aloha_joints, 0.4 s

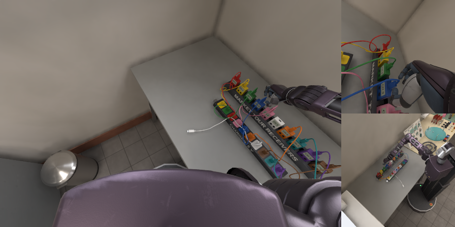R joints 92 85 -124 101 45 -26 55, 448 -430 916, 6 -1 -100, 99 -12 6, 14, tips 14 20 91, 14 58 91, 5 36 62, -9 34 56, -18 33 50. Torso joints 732. Base. Head 0 63. Camera 113 -4 1433, 45 0 -89, 0 -100 0
[1.608, 1.479, -2.171, 1.759, 0.786, -0.451, 0.955, 0.18, 0.014, 0.020, 0.091, 0.014, 0.058, 0.091, 0.005, 0.036, 0.062, -0.009, 0.034, 0.056, -0.018, 0.033, 0.050, 0.732, 0.000, 0.000, 0.000, -0.001, 1.099]

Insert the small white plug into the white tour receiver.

[1.643, 1.504, -2.160, 1.778, 0.864, -0.475, 0.858, 0.18, 0.014, 0.020, 0.091, 0.015, 0.058, 0.091, 0.005, 0.037, 0.062, -0.009, 0.034, 0.056, -0.017, 0.033, 0.050, 0.732, 0.000, 0.000, 0.000, 0.002, 1.098]
